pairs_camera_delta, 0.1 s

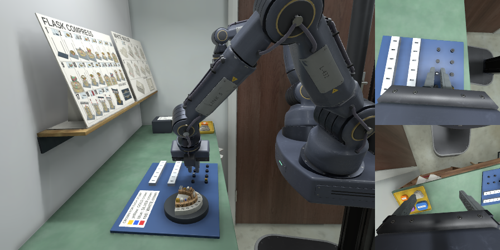R 155 -173 990, 5 96 27, -23 27 -93, 110. L 21 144 703, 11 70 71, 99 -1 -15, 13. Camera 368, -5 -96 -27

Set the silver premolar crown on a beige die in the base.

R: position x=+0 y=+0 z=+0 | L: position x=+0 y=+6 z=+2 rotation rx=+0.0 ry=-0.4 rz=-0.2
